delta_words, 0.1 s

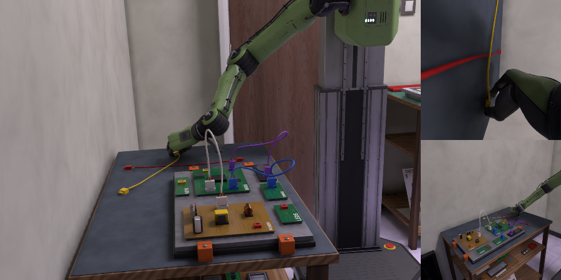R -148 475 1553, -27 59 76, -94 -1 -33, 5, tips 14 31 124, 19 59 126, 6 44 68, -10 41 59. Base. Camera 1271, -1 27 96, 100 5 0

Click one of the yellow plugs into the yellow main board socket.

R down 2 near 1 tipaway 0 close 5t503520493i500480492m500500497r500500498 B500500500
